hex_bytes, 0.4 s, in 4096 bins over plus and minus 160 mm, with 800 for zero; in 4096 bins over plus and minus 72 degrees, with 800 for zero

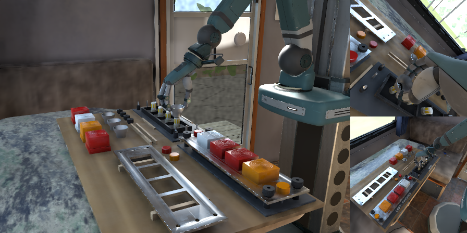R 6 269 971, 0 100 0, -93 0 -37, 40, tips 15 19 124, 24 74 125, 7 74 125. Base. Camera 681, 0 30 95, 100 0 0

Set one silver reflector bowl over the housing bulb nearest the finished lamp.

7FD808820800800800BE1800800800800800800800800800800800800
